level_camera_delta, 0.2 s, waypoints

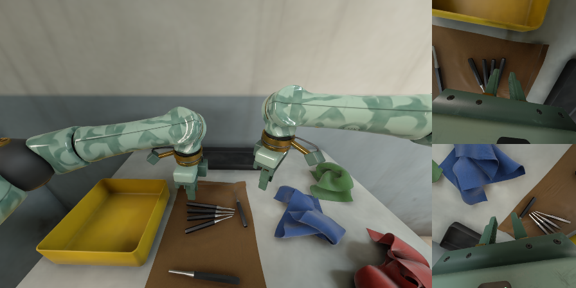R 141 301 291, 0 100 1, -64 1 -77, 31. L -69 343 289, -1 100 0, 10 0 99, 22. Base. Head 0 32. Camera 1243, 0 52 85, 100 0 0

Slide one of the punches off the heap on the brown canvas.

R506494488499511499500 L505510490500500500500 B500500501 E499500
